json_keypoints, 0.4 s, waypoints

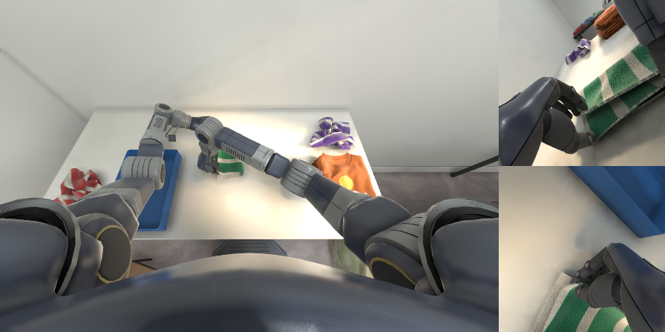R 413 135 34, 3 -42 -91, -4 90 -42, 0, tips 11 42 124, 22 54 127, 4 60 128, -12 78 122, -27 83 109. L 582 155 36, 2 -40 -92, -5 91 -40, 33, tips 14 -22 125, 21 -69 125, 4 -69 125, -13 -70 122, -28 -71 109. Base. Head 0 62. Camera 99 2 666, 47 0 -88, 0 -100 0
{"right": {"points": [410.1, 185.6, 142.6, 413.8, 125.7, 38.1, 412.9, 143.8, 29.6], "thumb": [11.3, 42.4, 123.7], "index": [22.4, 54.2, 126.7], "middle": [3.6, 59.6, 127.7], "ring": [-12.2, 78.5, 121.5], "little": [-27.5, 82.9, 109.3]}, "left": {"points": [579.2, 202.6, 146.1, 580.7, 178.7, 25.6, 583.5, 130.7, 46.6], "thumb": [13.9, -21.8, 125.2], "index": [21.0, -69.4, 125.4], "middle": [3.8, -69.2, 124.7], "ring": [-12.6, -69.7, 122.0], "little": [-27.7, -71.3, 108.9]}, "base": [0.0, 0.0, 0.000], "head": [-0.001, 1.081]}

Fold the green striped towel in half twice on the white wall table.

{"right": {"points": [409.2, 184.9, 142.7, 412.6, 126.1, 37.6, 411.8, 144.3, 29.3], "thumb": [17.2, 59.1, 116.7], "index": [20.1, 39.8, 121.2], "middle": [4.0, 53.9, 125.5], "ring": [-12.2, 77.9, 121.5]}, "left": {"points": [578.2, 201.0, 149.7, 579.8, 179.2, 29.0, 583.0, 132.4, 48.2], "thumb": [14.8, -23.9, 124.5], "index": [20.3, -68.4, 125.2], "middle": [3.9, -69.5, 125.1], "ring": [-12.6, -69.8, 122.0], "little": [-27.6, -71.5, 108.9]}, "base": [0.1, 0.3, 0.000]}
